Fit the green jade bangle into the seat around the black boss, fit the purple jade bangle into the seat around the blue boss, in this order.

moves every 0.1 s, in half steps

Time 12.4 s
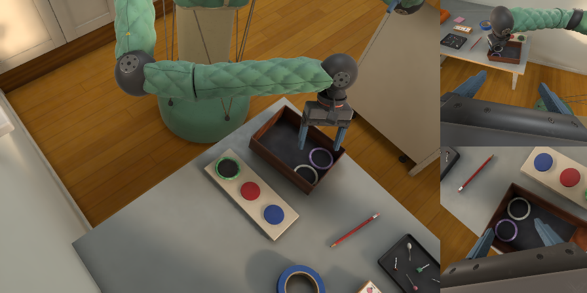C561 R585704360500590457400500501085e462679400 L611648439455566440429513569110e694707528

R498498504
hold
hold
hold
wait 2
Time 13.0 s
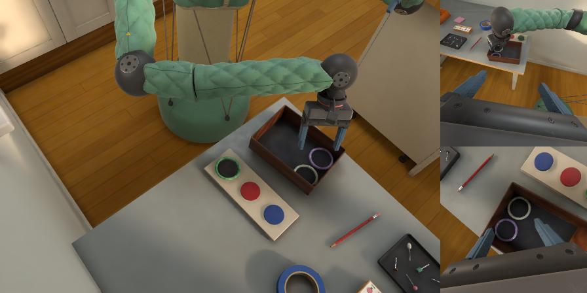C561 R585704360500590457400500500085e462679400 L611648439455566440429513569110e694707528

hold
hold
R497508501500500500460
R497522501500498500460
R497540501500498500460
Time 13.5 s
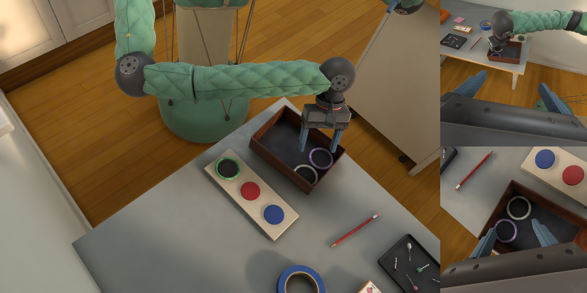C561 R585708360500590457400500500064e462680400 L611648439455566440429513569110e694707528

R497554501500498500460
R497552501500500500470
R499544502
R500532504
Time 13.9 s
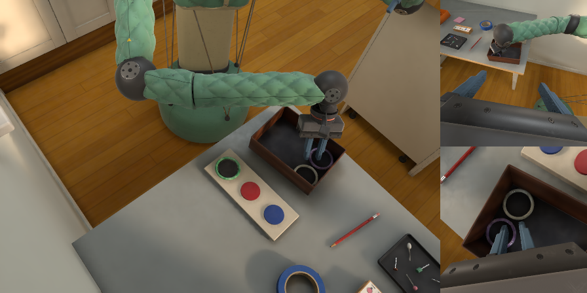C561 R585719360500590457400500500024e461686402 L611648439455566440429513569110e694707528

R498522504
R497508501
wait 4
R499496502
R501496503
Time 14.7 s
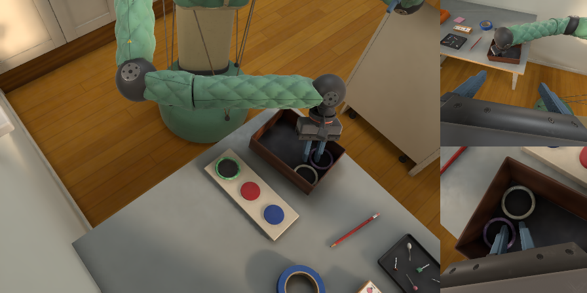C561 R585721360500590457400500500024e461688402 L611648439455566440429513569110e694707528

hold
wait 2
R497496501500500500476
hold
hold
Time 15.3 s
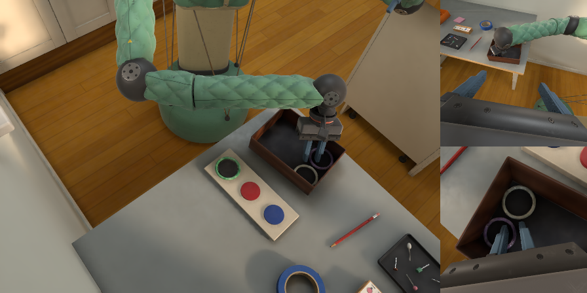C561 R586721360500590457400500500018e461688402 L611648439455566440429513569110e694707528

hold
hold
hold
R496492503
